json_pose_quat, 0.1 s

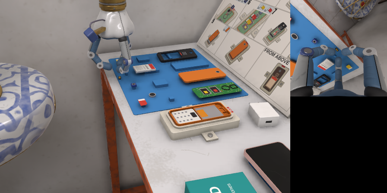R 387 84 27, -1 0 -100, -23 97 0, 19, tips 0 -18 133, 14 8 132, -15 8 132. Camera 228 -538 337, 30 80 -52, 93 -36 -1
{"arm": {"position": [0.387, 0.084, 0.027], "rotation": [0.006, 0.115, -0.993, 0.000], "gripper": 0.019, "thumb": [0.000, -0.018, 0.133], "index": [0.014, 0.008, 0.132], "middle": [-0.015, 0.008, 0.132]}}

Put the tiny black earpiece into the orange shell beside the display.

{"arm": {"position": [0.386, 0.086, 0.022], "rotation": [0.006, 0.110, -0.994, 0.000], "thumb": [0.000, -0.018, 0.132], "index": [0.016, 0.009, 0.133], "middle": [-0.015, 0.008, 0.133]}}
